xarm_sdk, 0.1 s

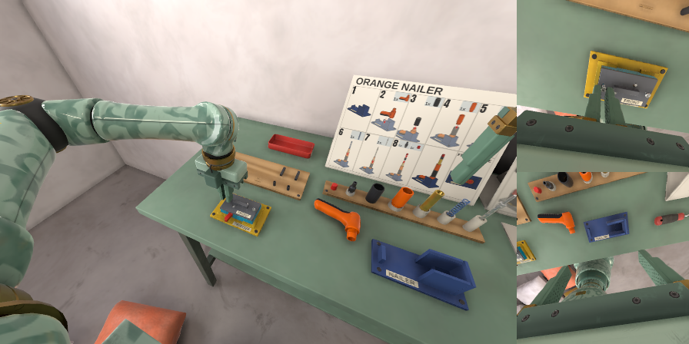R 469 -199 279, -1 -1 -100, 0 -100 1, 110. L 460 239 60, 0 1 -100, -3 -100 -1, 8. Base. Head 24 43. Camera 200 33 448, 67 29 -69, 40 -92 0
right.set_servo_cartesian([469.2, -199.5, 279.4, 179.7, 0.4, 0.0])
right.set_gripper_position(850)
left.set_servo_cartesian([459.5, 239.2, 59.8, -179.6, 0.3, -1.7])
left.set_gripper_position(63)
base.move(0.0, 0.0, 0.0)
head.move(23.6, 43.3)

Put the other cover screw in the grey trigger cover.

left.set_servo_cartesian([459.1, 238.8, 57.3, -179.6, 0.3, -1.7])
left.set_gripper_position(47)
base.move(-0.2, 0.2, 0.0)
